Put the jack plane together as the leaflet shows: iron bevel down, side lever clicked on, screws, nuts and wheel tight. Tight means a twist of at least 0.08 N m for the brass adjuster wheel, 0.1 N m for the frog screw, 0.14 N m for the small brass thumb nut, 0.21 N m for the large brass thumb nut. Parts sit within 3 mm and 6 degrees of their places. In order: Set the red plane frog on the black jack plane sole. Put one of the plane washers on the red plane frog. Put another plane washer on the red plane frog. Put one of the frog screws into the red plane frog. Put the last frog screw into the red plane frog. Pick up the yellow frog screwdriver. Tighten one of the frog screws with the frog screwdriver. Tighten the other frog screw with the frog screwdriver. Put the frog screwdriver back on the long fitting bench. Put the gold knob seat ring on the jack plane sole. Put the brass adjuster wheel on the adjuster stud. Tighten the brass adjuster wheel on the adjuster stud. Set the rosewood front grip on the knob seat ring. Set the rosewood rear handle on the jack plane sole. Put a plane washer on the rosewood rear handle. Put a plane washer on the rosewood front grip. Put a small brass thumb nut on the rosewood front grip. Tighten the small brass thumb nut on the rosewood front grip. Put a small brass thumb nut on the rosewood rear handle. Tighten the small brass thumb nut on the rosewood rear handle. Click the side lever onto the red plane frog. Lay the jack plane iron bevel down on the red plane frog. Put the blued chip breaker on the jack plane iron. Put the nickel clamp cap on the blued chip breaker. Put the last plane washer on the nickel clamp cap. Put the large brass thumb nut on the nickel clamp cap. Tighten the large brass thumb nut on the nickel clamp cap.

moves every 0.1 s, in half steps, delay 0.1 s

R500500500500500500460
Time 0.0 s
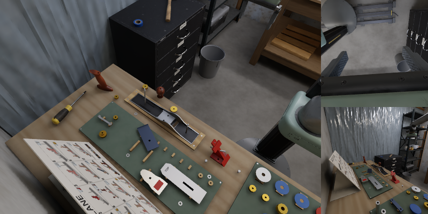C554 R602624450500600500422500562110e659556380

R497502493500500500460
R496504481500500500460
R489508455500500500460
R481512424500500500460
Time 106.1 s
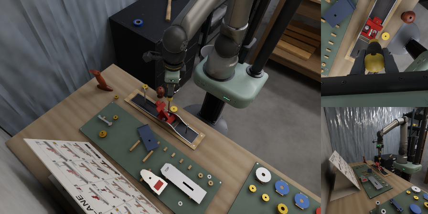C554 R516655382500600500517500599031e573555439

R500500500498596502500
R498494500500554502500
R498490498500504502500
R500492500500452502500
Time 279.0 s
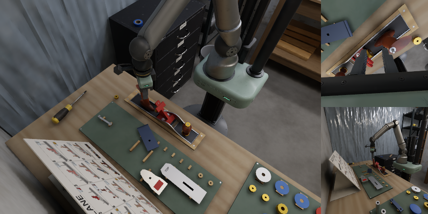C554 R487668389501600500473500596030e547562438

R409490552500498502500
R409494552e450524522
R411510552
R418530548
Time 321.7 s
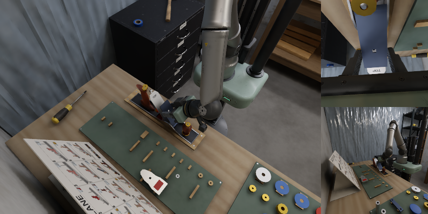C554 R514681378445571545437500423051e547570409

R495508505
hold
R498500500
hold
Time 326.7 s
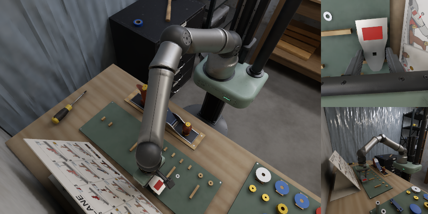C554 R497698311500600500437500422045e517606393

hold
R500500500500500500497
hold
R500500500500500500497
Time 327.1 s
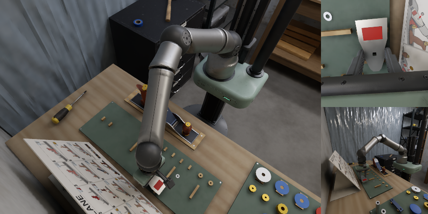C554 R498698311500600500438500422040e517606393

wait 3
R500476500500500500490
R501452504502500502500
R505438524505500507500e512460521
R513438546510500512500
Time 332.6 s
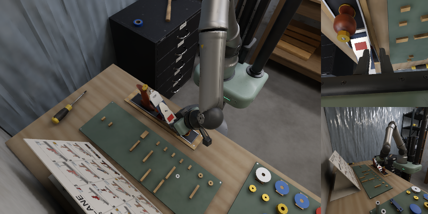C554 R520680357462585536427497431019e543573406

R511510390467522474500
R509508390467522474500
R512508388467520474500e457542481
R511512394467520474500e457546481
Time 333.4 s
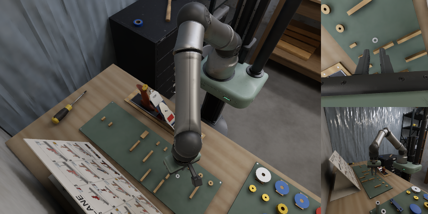C554 R524688315500600501411501455019e528590396

R500512500
R500504500
hold
hold
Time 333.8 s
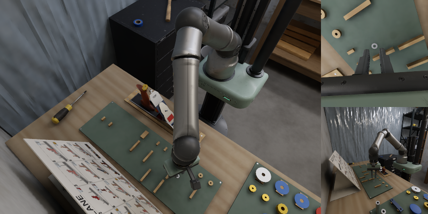C554 R524692314500600501411500455019e528592394

R500520500
R500536500498502500500
R500534498
R502524500
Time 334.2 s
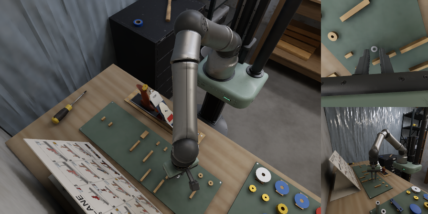C554 R523697314500600500410500456019e527593393

R502520500
R500514500
hold
R500502500
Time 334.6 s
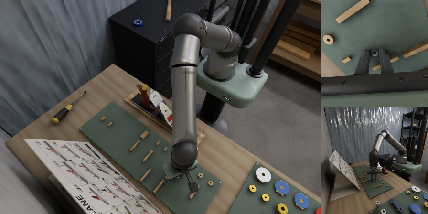C554 R524701314500600500410500456019e526595392

R500502500500500502497
hold
R498502500500500500497
hold
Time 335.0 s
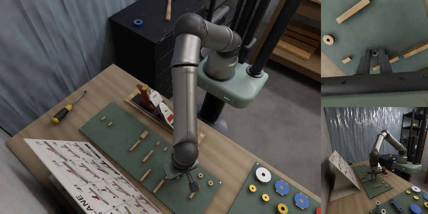C554 R524701314500600500410499456013e527595392

R498502500500500500497
hold
hold
R498502500500500500496
R498502500500500500509
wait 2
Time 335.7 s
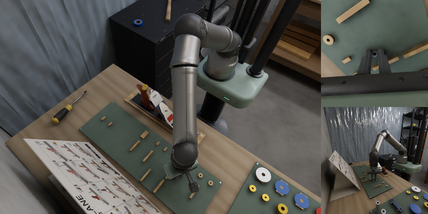C554 R524701314500600500410500456013e527595392

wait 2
R500476500500500500506
R499450504500502502500
R498440526500514510500
R497444551504528521500
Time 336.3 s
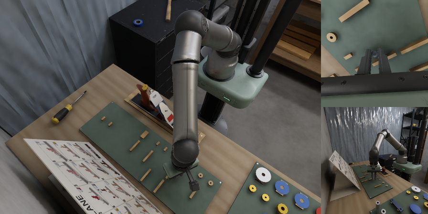C554 R524695315499600500410499456013e528592394

R496454577505542534500
R495466597506554540500e581428534
R493470607505558544500e578440529
R493470609507558544500
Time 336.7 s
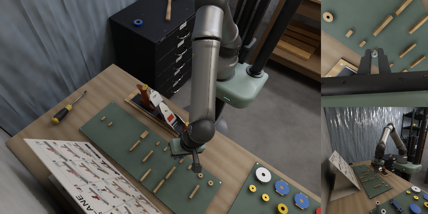C554 R523685331477597506404478485013e543576401

R497470608507558544500
R497470610507560544500
R497470610507560544500
R494476603507556542500
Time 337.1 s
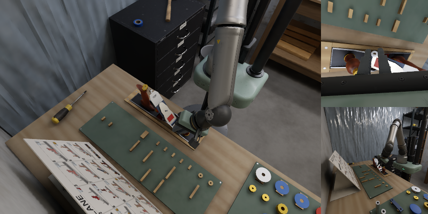C554 R522678355453584525419447525013e557567406

R486498583506538530500
R477520560502520517500
R478524536503510507500
R486516515
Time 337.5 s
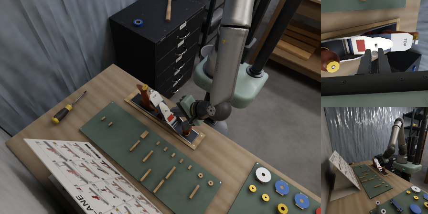C554 R519678374445571543444430544013e560567406

R495508505
hold
hold
R491510504500502498500
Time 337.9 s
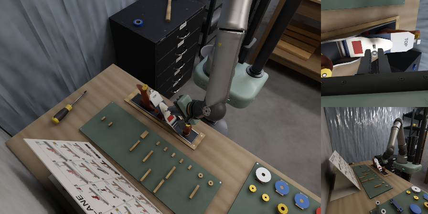C554 R517680376445571545445429544013e559567405

R486516509503502497500
R486516509502502498500
R490512506
R492510507
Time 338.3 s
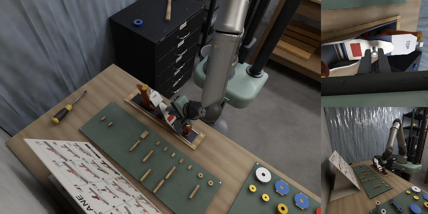C554 R515682378447571546445429544013e557569404

R492510507
R492510507
R492510507
hold
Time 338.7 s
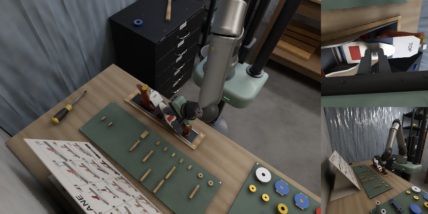C554 R513685379447571546445429544013e556570403

hold
R500500500
hold
R500500500500500498514
R500500500500500498507
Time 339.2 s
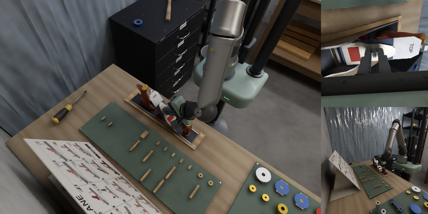C554 R512685379447571546445429544013e556570403

R500500500500500500497
hold
hold
R500500500500500500496
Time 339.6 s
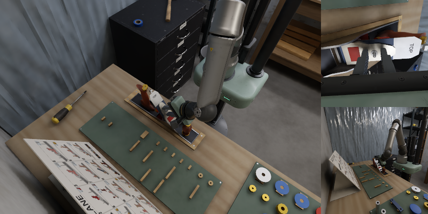C554 R512686379447571546444430544024e556570403

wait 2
R515476487
R528448475
R519424490
R497416514500500498518
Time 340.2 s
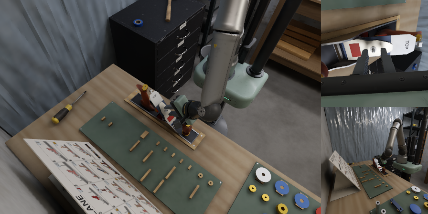C554 R516680377447571546444430544020e558568405

R476440544489496485500
R459472567480492471500
R450488581477492466500
R449496583476492468500
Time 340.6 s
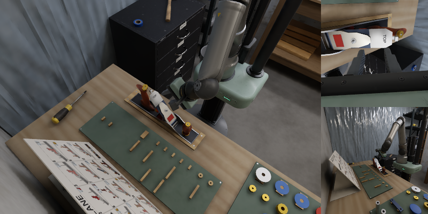C554 R511667385454580539435440547038e565559424

R451496584478490469500
R451496584478490469500
R451496584478492471500
R451500584478490469500
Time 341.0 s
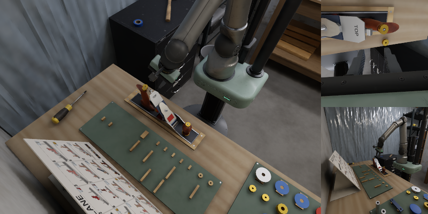C554 R500666404474595520420467551038e570556438

R455514578477488466500
R458532571478490469500
R469562551485494483500
R482588529495498495500
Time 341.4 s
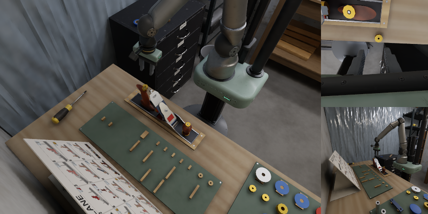C554 R490669422497600502413497549038e561557441

R493596513
R497588503
R500562500
R500532500
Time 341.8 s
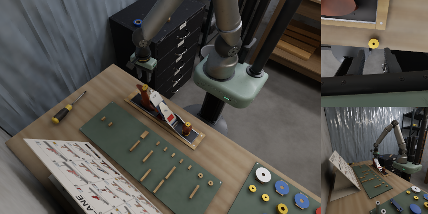C554 R487689426500600499412500548038e546562438

R502512500
hold
hold
hold
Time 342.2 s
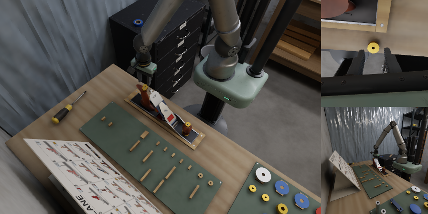C554 R487694426500600500412500548038e542564437

R502518498
R505536497
R503536497
R500524498
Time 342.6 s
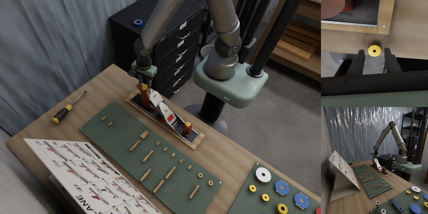C554 R488699425500600500412500548038e540565436

R500518500
R500514500
hold
R500502500
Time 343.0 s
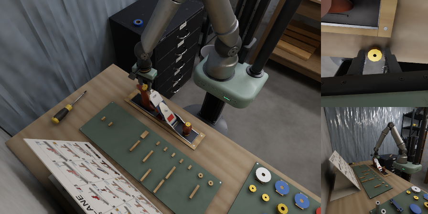C554 R488702425500600500412500548038e536567435

R500500500500500500462
hold
R500500500
hold
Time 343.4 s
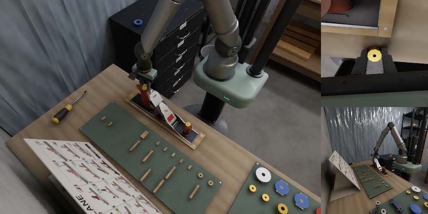C554 R488702425500600500412500548027e536567435

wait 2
R500466500
R500432500
R502408498
R504400493502498498500
